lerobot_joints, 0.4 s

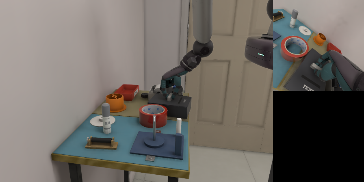R joints -2 56 -16 131 -9 -44 20, 423 -79 71, 2 -1 -100, 97 -24 2, 7, tips 15 36 124, 22 58 125, 6 57 126, -10 43 56, -22 42 51. Torso joints 897. Camera 484 794 387, 9 -94 -32, -100 -9 -2
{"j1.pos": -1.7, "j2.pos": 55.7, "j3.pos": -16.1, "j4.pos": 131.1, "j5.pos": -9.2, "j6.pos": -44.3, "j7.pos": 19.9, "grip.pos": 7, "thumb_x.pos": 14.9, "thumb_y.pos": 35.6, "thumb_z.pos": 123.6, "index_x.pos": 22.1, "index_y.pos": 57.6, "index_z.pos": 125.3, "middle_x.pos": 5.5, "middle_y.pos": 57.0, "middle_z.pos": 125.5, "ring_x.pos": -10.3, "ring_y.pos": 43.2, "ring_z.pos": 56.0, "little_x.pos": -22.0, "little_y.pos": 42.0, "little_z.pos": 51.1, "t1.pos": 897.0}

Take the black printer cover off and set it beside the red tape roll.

{"j1.pos": -1.6, "j2.pos": 56.4, "j3.pos": -16.0, "j4.pos": 130.8, "j5.pos": -9.0, "j6.pos": -44.7, "j7.pos": 19.9, "grip.pos": 0, "thumb_x.pos": 15.4, "thumb_y.pos": 52.6, "thumb_z.pos": 116.6, "index_x.pos": 21.6, "index_y.pos": 47.6, "index_z.pos": 121.3, "middle_x.pos": 5.5, "middle_y.pos": 47.5, "middle_z.pos": 121.0, "ring_x.pos": -10.6, "ring_y.pos": 42.7, "ring_z.pos": 55.6, "little_x.pos": -21.7, "little_y.pos": 41.9, "little_z.pos": 51.1, "t1.pos": 897.0}
